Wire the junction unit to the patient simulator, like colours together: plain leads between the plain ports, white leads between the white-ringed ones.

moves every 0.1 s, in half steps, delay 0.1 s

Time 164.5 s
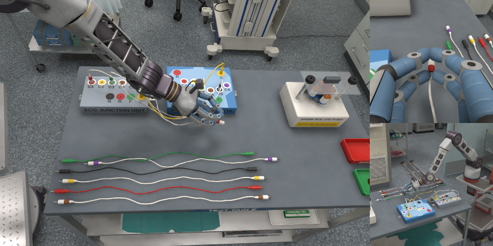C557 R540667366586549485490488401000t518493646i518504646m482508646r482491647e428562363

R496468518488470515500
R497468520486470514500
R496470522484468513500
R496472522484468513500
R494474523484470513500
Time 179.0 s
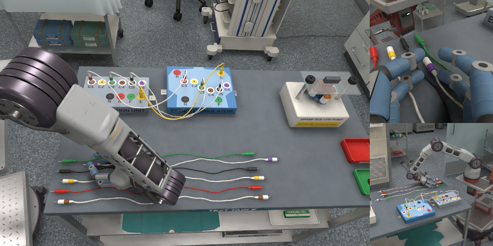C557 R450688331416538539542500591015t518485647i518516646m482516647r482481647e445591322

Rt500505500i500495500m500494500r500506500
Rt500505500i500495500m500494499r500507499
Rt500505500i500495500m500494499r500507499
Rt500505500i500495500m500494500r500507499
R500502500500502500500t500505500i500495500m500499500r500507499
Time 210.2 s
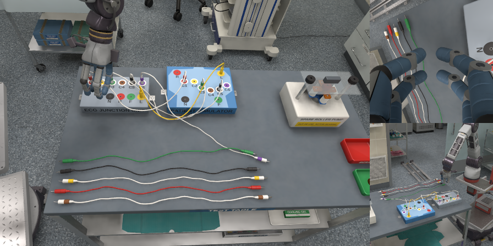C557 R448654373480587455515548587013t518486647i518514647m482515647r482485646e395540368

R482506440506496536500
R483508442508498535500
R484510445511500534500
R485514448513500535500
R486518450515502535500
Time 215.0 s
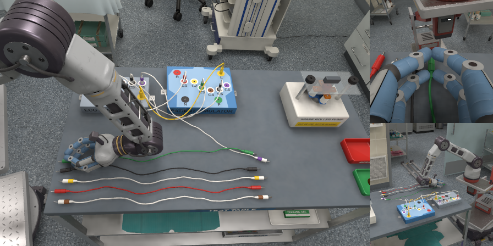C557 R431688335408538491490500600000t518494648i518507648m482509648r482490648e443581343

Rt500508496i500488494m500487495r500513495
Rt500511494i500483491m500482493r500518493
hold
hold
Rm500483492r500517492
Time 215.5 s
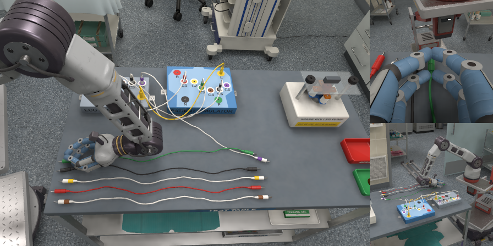C557 R431688335408537491490500600000t518495647i518506648m482508647r482491647e443581343

hold
hold
hold
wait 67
R498482499500500496500
R497460501496500492500
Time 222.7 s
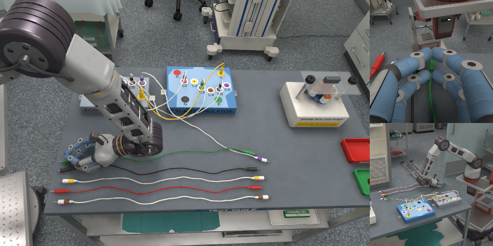C557 R431688335408537491490500600000t518495647i518506648m482508647r482491647e443581343

R493434506490500486500
R490420509482502479500
R488422510477502476500
R487436512472502477500
R486444514473504475500
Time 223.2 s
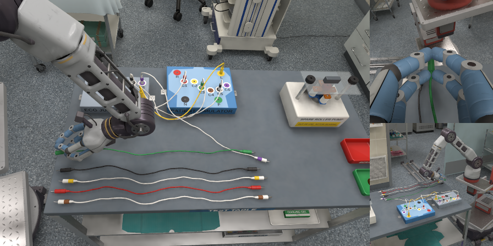C557 R430671337415550486492513599000t518495647i518506648m482508647r482491647e429562346

R486444514474506473500
R486446514474506471500
R484446515476506472500
R482448515479506471500
R481450516480506469500
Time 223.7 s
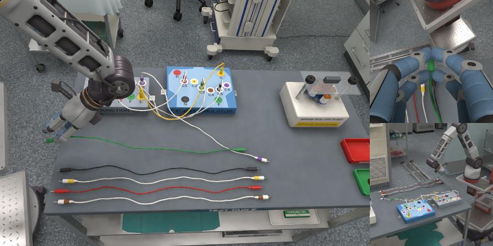C557 R426656340429567476504537593000t518495647i518506648m482508647r482491647e407544351

R481450516482508468500
R481452516484508468500
R481452516487508467500
R484454520487508465500
R488456526490506464500
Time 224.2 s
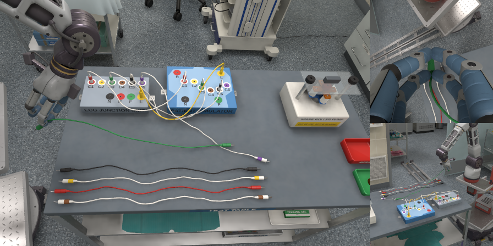C557 R422643345451581468524547585000t518495647i518506648m482508647r482491647e380532352

R497460531492506463500
R505462538494506464500
R515468546496506464500
R530478556496510464500
R545490564496514464500
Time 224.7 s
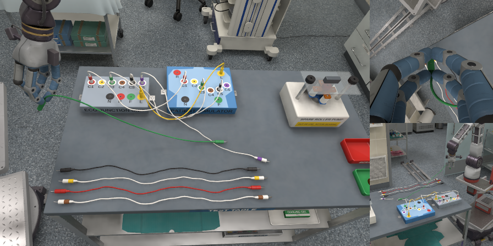C557 R422632354479591465544541580000t518495647i518506648m482508647r482491647e358528349

R556502568497518467500
R560510567500522470500
R566518565502524473500
R564524562502526473500
R565528560503528474500
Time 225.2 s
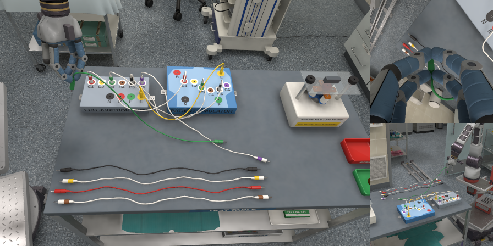C557 R438633372501594465568526568000t518495647i518506648m482508647r482491647e365529354

R564530558505530474500
R563534555505530476500
R559538554506530477500
R558546551506530479500
R555554548507530481500
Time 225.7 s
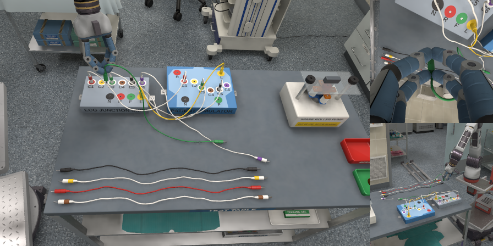C557 R455642389512593466588505547000t518495647i518506648m482508647r482491647e380534366

R550572542502524488500
R541582534500516496500
R528576523497506503500
R512552509496500505500
R503528503499500504500
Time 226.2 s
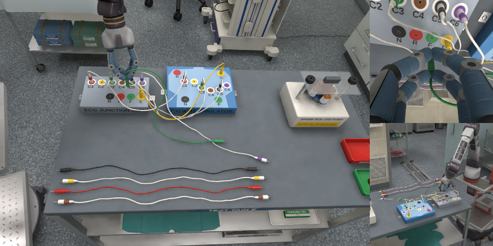C557 R467661399513593465596498529000t518495647i518506648m482508647r482491647e398544379

R500508500
hold
hold
hold
hold
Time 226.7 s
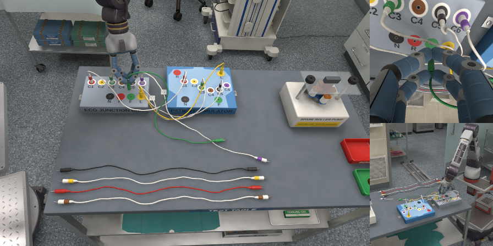C557 R468664399511593464596500529000t518495647i518506648m482508647r482491647e400546381

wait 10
R500504500
R502508501501500498500
R502510501503500497500
R500508500
R500508500
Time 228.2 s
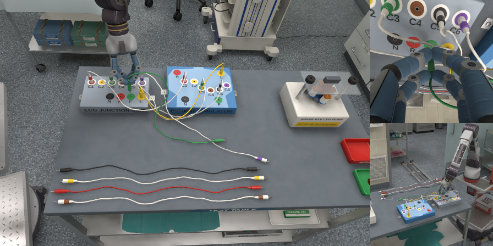C557 R468666400512593465596498529000t518495647i518506648m482508647r482491647e400546381

R500510500
R500510500
R500510500
R500510500
R500510500
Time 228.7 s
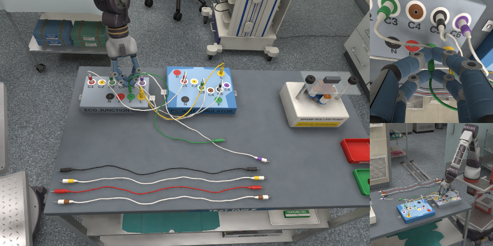C557 R468668400513593466596498529000t518495647i518506648m482508647r482491647e401547381

R500510500
R500510500
R500508500
R500506500
R500504500
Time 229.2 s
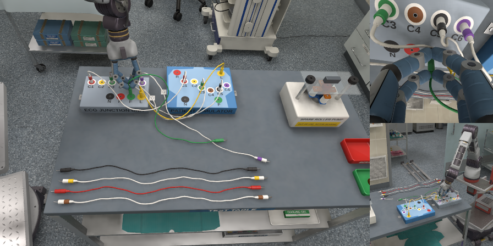C557 R468671400512593466596498529000t518495647i518506648m482508647r482491647e403548382

R500504500
R500504500
R500504500
R500504500
R500506500
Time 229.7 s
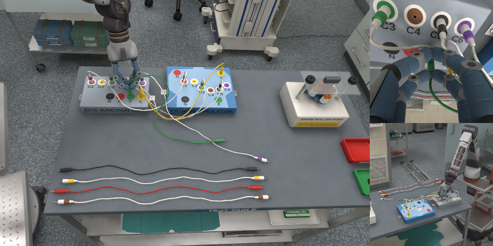C557 R468672400513593466596498529000t518495647i518506648m482508647r482491647e403549382

R500506500
R500508500
hold
hold
R500500500
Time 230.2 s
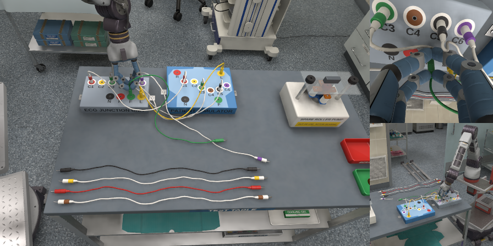C557 R468673400513593465596498529000t518495647i518506648m482508647r482492647e403549383

hold
hold
hold
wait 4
R501502498
R501506498
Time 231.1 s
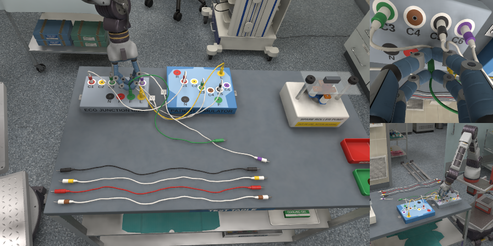C557 R468673400513593465596498529000t518495647i518506648m482508647r482492647e403549383

R500510500
R500512500
R500514500
R501514498
R500516500
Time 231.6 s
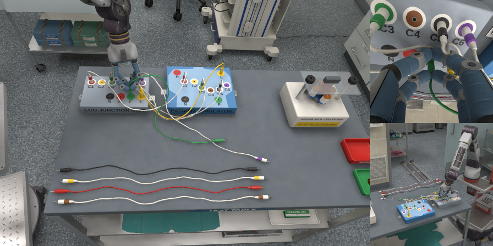C557 R468674400513593465596498529000t518495647i518506648m482508647r482492647e404549383

R500518500r500516493
R501520498
R501522498
R501526498
R501522498
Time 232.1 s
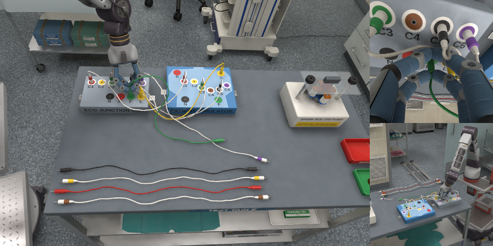C557 R468676400513593465596498529000t518495647i518506648m482508647r482492646e405550384

R501524498
R501524498m500484493
R502502501500500500500t500507497i500489495m500489496r500511497
R502500501502500501500
R501504498t500508496i500488494m500488495r500513495
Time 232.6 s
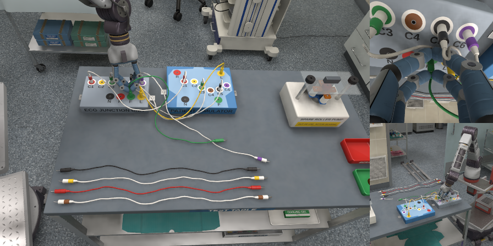C557 R468675400513592463596498529000t518495647i518506648m482507647r482491647e405551384

Rt500509495i500486493m500486494r500514494
Rt500510495i500485492m500485493r500516493
Rt500511495i500484492m500484493r500517493
R500500500500500500500
hold
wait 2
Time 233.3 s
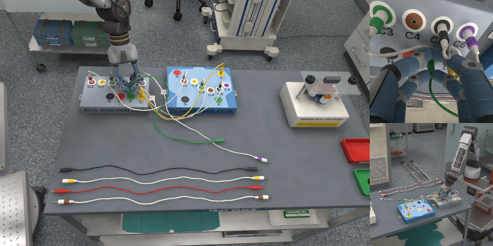C557 R468675400513592464596498529000t518496647i518506647m482508647r482492647e405550384

hold
R500500500
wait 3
Rt500510495i500485493m500485493r500515493
Rt500503498i500493496m500492496r500508496
Rt500494499i500503498m500502498r500499498
Rt500490499i500508499m500506499r500494499
Rt500492500m500507500r500494500
hold
Rm500502500
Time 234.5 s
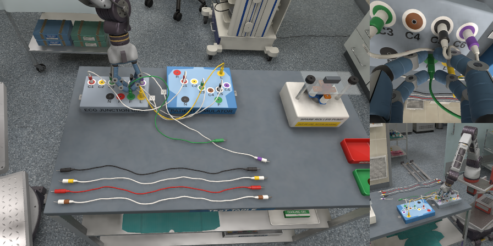C557 R468675400513593464596498529009t518487646i518512646m482513646r482487646e405550384

hold
R499490504503500499500
R498466512509498493500
R498444516515498488500
R505436515521504484500
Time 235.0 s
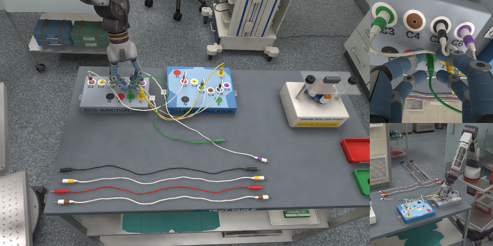C557 R468672401515593467595495530013t518486647i518514646m482514646r482485647e402548382

R512440509526512482500
R516448502528516483500
R523460496527518484500
R529470490527520484500
R532476482525522484500
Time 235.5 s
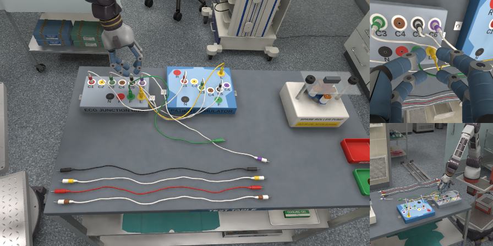C557 R472657403527595487595475516013t518486647i518514646m482514646r482485647e391539372

R534482476525524486500
R537486475524524488500
R540490472524524488500
R540492472524526488500
R541494470524526488500
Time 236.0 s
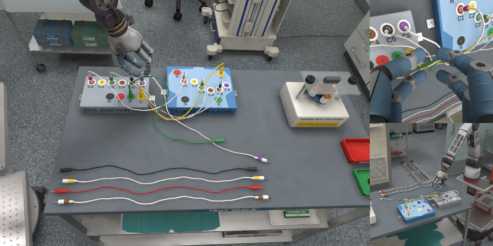C557 R482652398538592502592462487013t518486647i518514646m482514646r482485647e389537365

R542494468523526485500
R542496467523526485500
R542498467522526487500
R540500466522526487500
R540500466523526485500
